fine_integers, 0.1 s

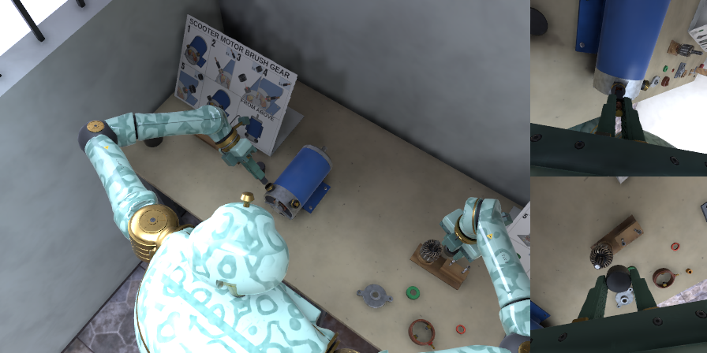R 507 -294 980, -1 0 -100, -40 -92 1, 33. L 407 240 931, 0 -71 -70, 1 -70 71, 9. Base. Camera -27 -199 2143, 32 31 -89, 61 -79 -6
50745,-29441,97971,30730,-6334,-138,3308,40658,23951,93135,23523,69,-69,905,0,0,0

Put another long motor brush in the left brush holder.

50736,-29437,97982,30731,-6337,-112,2338,40650,23333,92441,23528,75,-51,4,-3,-15,-1
